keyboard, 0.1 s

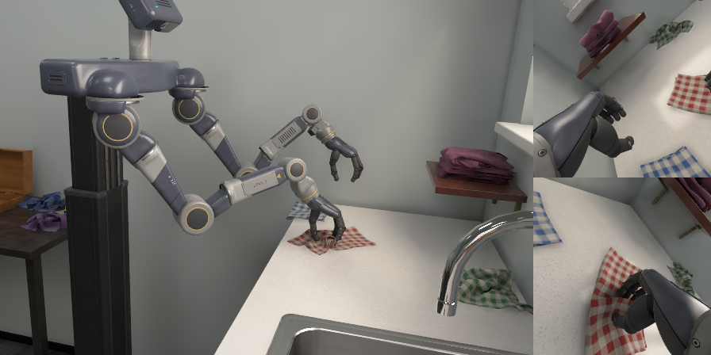R 196 516 1304, 1 100 -4, 99 0 16, 35, tips 14 23 124, 21 73 125, 4 72 125, -12 68 122, -28 70 109. L 280 389 1522, 9 100 -3, -94 9 33, 39, tips 15 -20 124, 21 -74 125, 4 -74 125, -13 -75 122, -28 -77 109. Base. Camera 1442, 1 25 97, 100 -5 0

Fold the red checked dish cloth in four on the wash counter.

R> a2 w6 e3
